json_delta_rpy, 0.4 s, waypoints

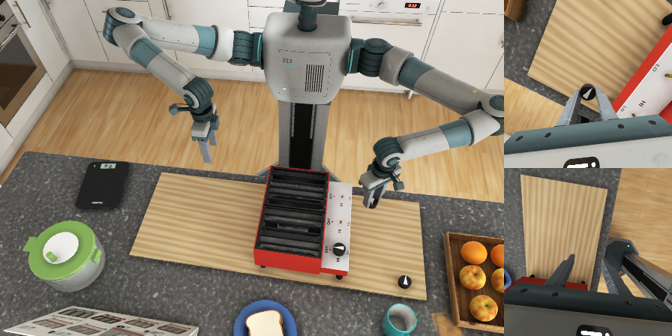R 465 -271 1162, 0 0 -100, -100 0 0, 65. L 483 284 1009, 0 0 -100, 63 -78 0, 36. Base. Camera 1288 76 2193, -59 -15 -79, -18 98 -5

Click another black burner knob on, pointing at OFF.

{"right": {"position": {"x": 0.3, "y": -0.2, "z": -0.1}, "rotation": {"roll": 0.1, "pitch": 0.0, "yaw": 0.0}}, "left": {"position": {"x": 34.1, "y": -30.7, "z": 55.6}, "rotation": {"roll": 0.0, "pitch": 0.1, "yaw": -34.2}, "grip": 0.18}, "base": {"forward": -0.1, "left": 0.0, "turn_left": 0.0}}
